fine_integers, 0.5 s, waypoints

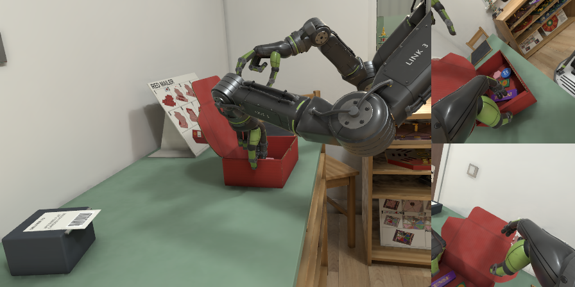R 539 -74 1038, 41 31 -86, 88 11 46, 76, tips 15 1 125, 23 92 125, 6 92 125, -10 40 66, -21 39 60. L 495 102 849, -1 -3 -100, 1 100 -3, 36, tips 15 -21 124, 24 -73 125, 6 -73 125, -10 -40 66, -21 -39 60. Base. Camera 244 954 1132, 38 -89 -25, -93 -37 -10
53909,-7436,103847,18532,22439,7859,7640,1511,96,12463,2328,9247,12540,637,9226,12525,-1045,3987,6623,-2111,3944,5970,49532,10156,84928,-169,-31362,436,3639,1513,-2120,12416,2370,-7263,12535,625,-7256,12508,-954,-3971,6596,-2148,-3894,6009,0,0,0

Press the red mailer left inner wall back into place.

53938,-7391,103830,18546,22443,7867,7621,1512,173,12414,2332,9230,12542,642,9203,12516,-1061,3993,6625,-2116,3876,5936,49519,10018,82639,-163,-31386,428,3599,1445,-2101,12459,2366,-7239,12496,629,-7271,12513,-957,-3966,6592,-2093,-3924,5968,4,4,-1
